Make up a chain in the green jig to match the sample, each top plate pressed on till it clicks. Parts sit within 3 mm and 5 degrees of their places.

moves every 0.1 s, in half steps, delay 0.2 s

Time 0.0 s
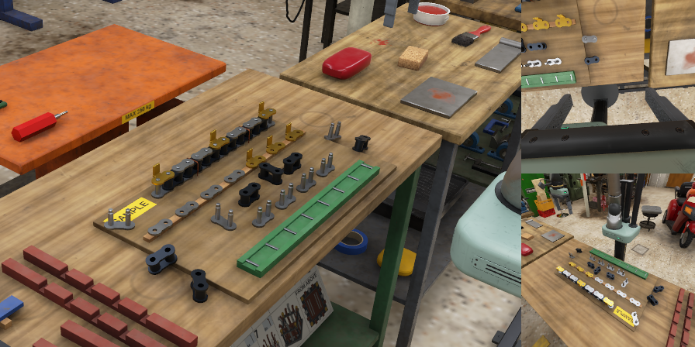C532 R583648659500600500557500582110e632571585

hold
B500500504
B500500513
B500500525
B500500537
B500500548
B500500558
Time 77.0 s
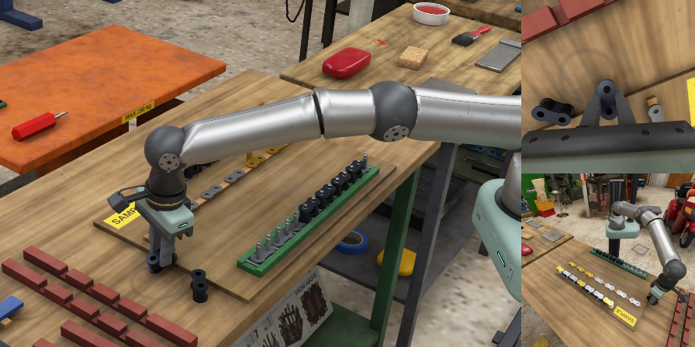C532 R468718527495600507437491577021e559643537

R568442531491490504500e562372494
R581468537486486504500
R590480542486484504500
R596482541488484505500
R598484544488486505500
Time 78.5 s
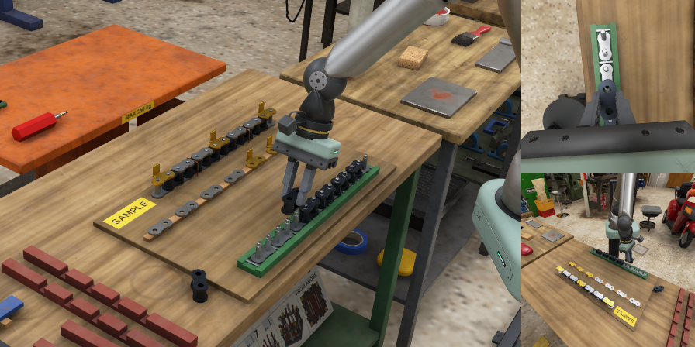C532 R525702553484596477417500556021e598582560

hold
R500508500
R500518500
R500528500
R500534500498500499500
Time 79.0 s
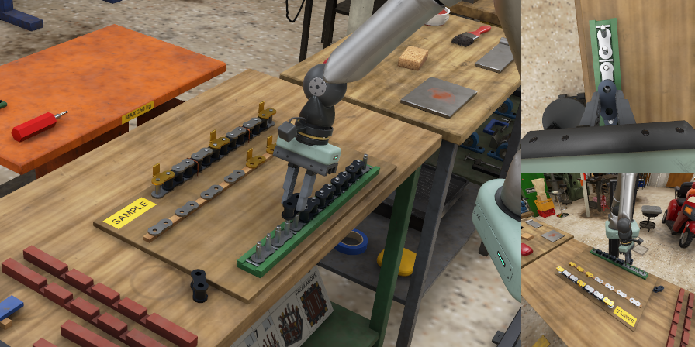C532 R526705553485596478417500556021e597583560

R500538500
R500536500
R500520500
R500506500
hold
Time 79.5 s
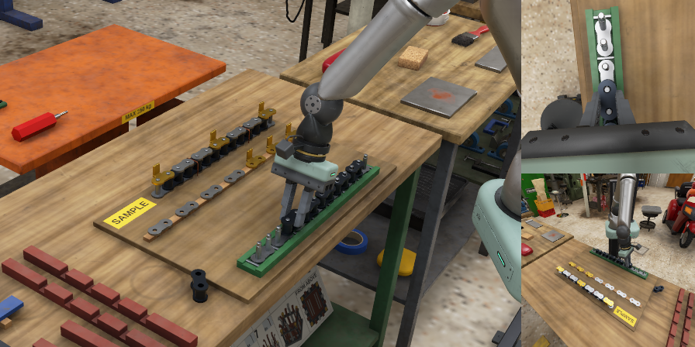C532 R526714553485596477417500556021e591587562

hold
R500502500499500502513
hold
R500502500500500500500
hold
R498488499
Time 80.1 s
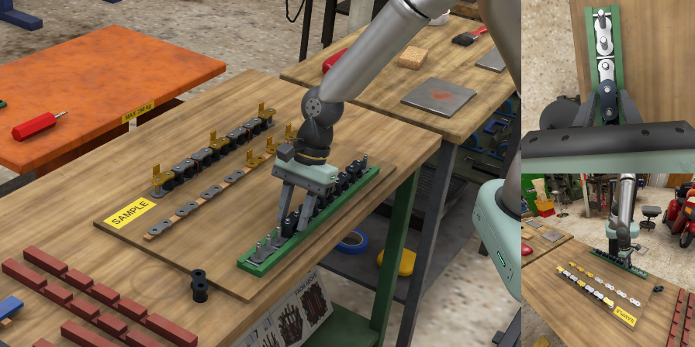C532 R526715553484596477417500556034e590587562

R498470499
R493448490
R478430475
R461438460504488499508e514496464
R450468449513466497500
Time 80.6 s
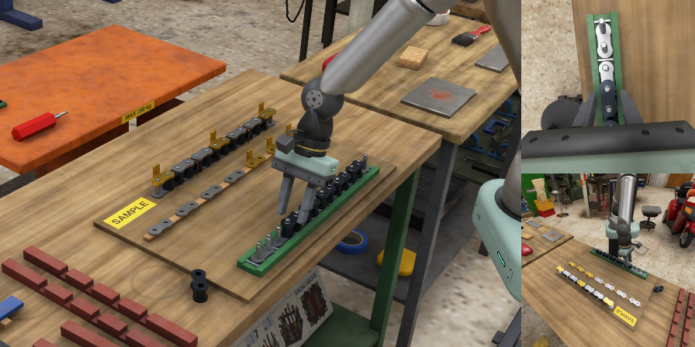C532 R525708552484596477417500556034e594584561

R441496438518452497500
R431512433518454497500
R429518428515458498500
R429520426515460498500
R429518428515460498500
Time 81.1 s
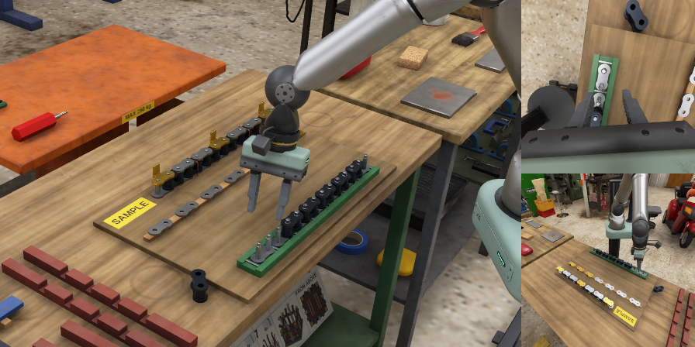C532 R508701536494599486403497524042e585594547

R427518428513460497500
R433522434513462499500
R446528448511468499500
R464534465506478500500
R480540482
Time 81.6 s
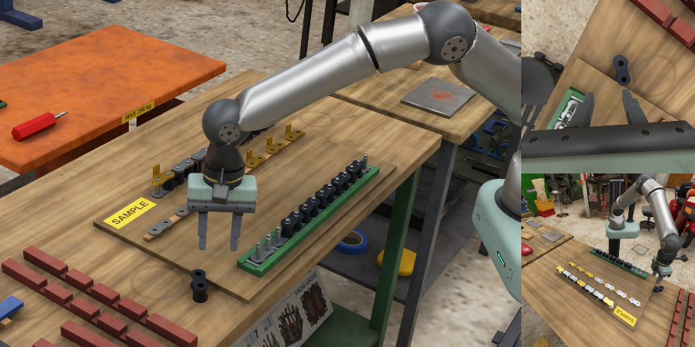C532 R491706518500600497401499490042e573612538

R493532494
R498516499
R500504500
hold
hold
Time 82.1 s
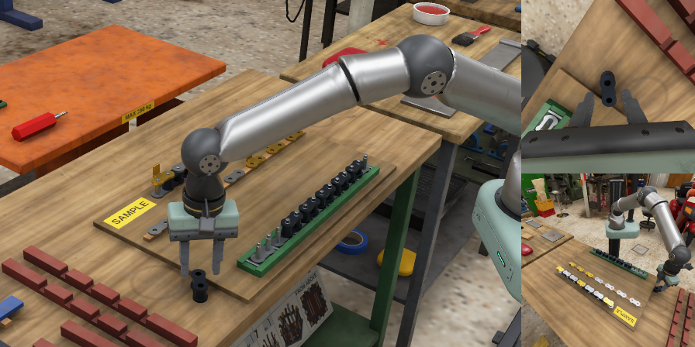C532 R486714513500600500402500480042e567622535

R500512500
R500526500
R500532500
R498526499
R500516500
R499506502500500500460
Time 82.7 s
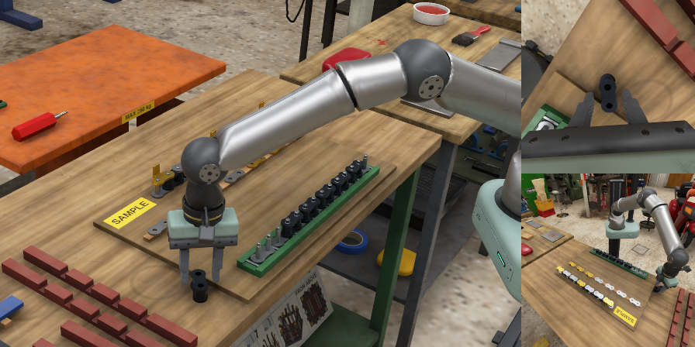C532 R486719513500600500402500480042e566624534

R500500500500500500460
R500500500500500500476
hold
R500498500
R500488500e504496493
R500476500
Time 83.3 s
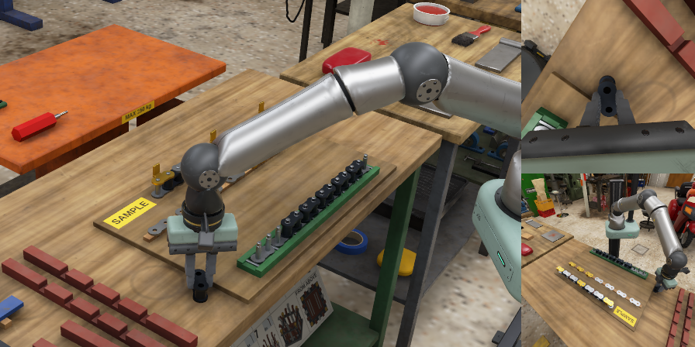C532 R486721513500600500402500480021e566625534

R502462501
R505452504
R517436515500502500500
R532428528502510501500
R546436542502532501500
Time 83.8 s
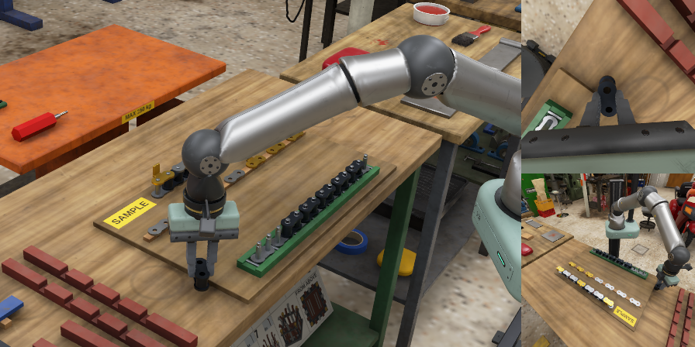C532 R487712514500600500402500480021e570618535

R560452552501554498500
R570460561499560498500
R575464565500560500500
R573472564501560498500e562442509
R565484558501560498500
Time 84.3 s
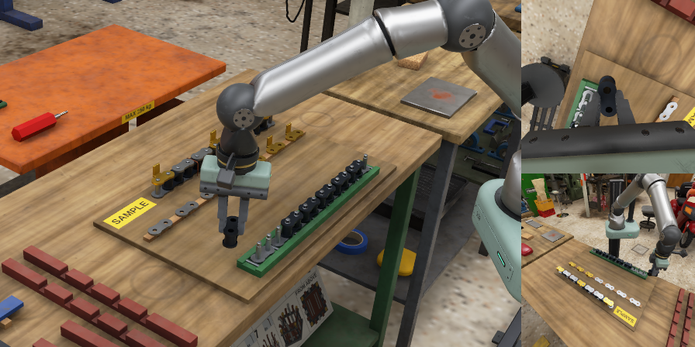C532 R500698526500600500401500515021e581601539

R552508546501542498500
R538532534501520498500
R521544520
R510542509500502500500
R504526501
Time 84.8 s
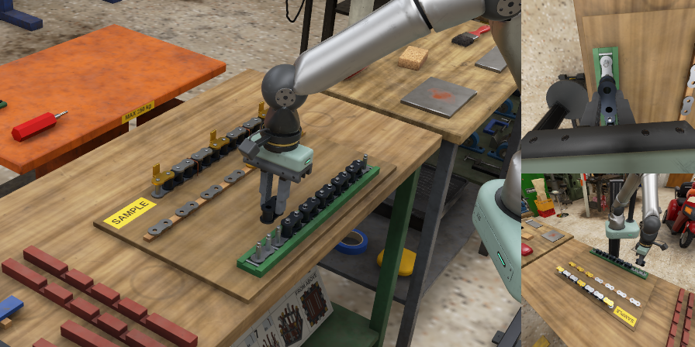C532 R516698540500600500416500555021e593590541

R500508500
hold
hold
R500508500
R501518498
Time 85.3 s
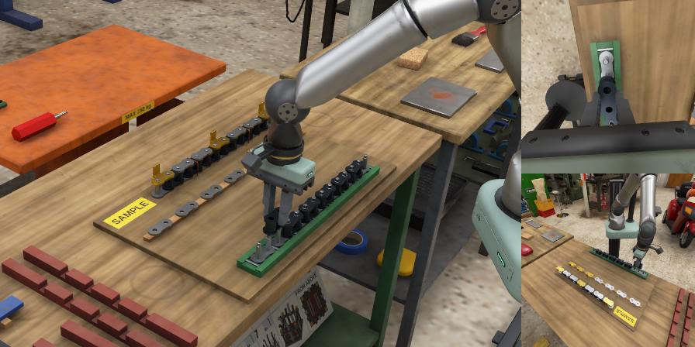C532 R517704541500600500417500556021e591592541

R500528500
R500534500
R500538500
R498538499
R500520500
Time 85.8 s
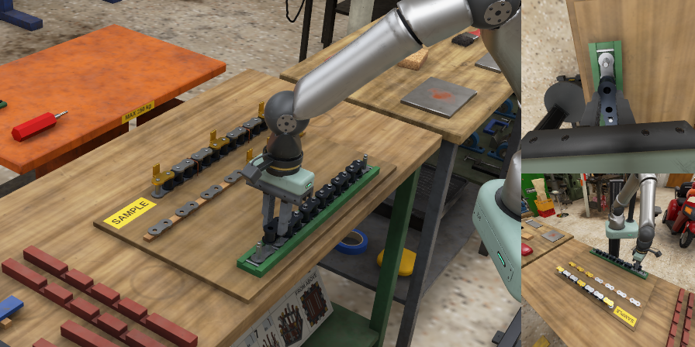C532 R517710541500600500417500555021e588594540

hold
hold
R500502500502500501513
hold
hold
hold
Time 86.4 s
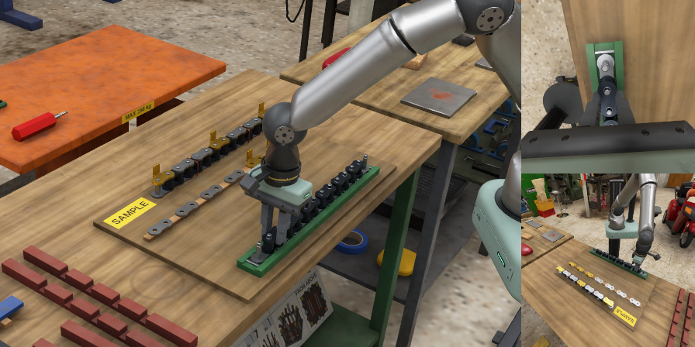C532 R517714541500600500417500556032e586596539

hold
hold
R500478500
R498456506
R497436524
R493428548500500500484
